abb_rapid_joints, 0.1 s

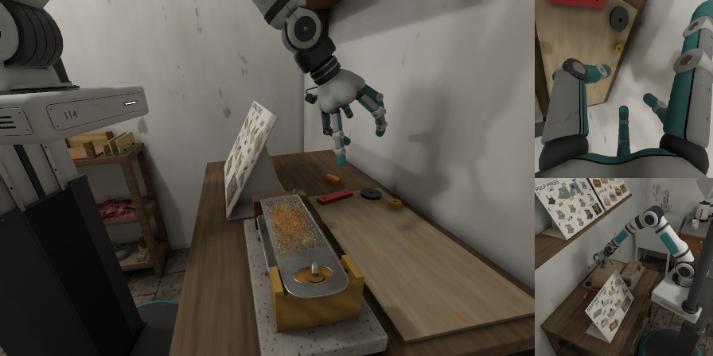R joints -8 37 103 1 5 27, 731 100 225, 57 8 -82, 78 -36 51, 68, tips 0 -43 147, 109 -35 133, 25 34 146, -25 34 147, -113 -37 129. Torso joints 791. Base. Camera 560 -467 361, -9 91 -40, 100 8 -6
MoveAbsJ [-8.3,36.8,103.3,0.9,4.7,27.2], vmax, fine, tool0;
g_MoveTo 68.3;
Set_thumb [0.0,-42.5,146.6];
Set_index [109.3,-35.2,132.6];
Set_middle [24.6,33.9,146.2];
Set_ring [-25.0,33.9,146.9];
Set_little [-112.8,-36.6,129.2];
Set_torso [790.6];
Set_base [0.0,0.0,0.0];

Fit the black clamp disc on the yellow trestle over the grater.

MoveAbsJ [-8.4,36.2,103.3,0.6,5.3,27.5], vmax, fine, tool0;
g_MoveTo 68.8;
Set_thumb [0.0,-42.9,146.9];
Set_index [112.4,-36.3,129.4];
Set_middle [24.9,34.4,146.7];
Set_ring [-25.2,34.2,147.0];
Set_little [-112.9,-36.6,129.5];
Set_torso [764.7];
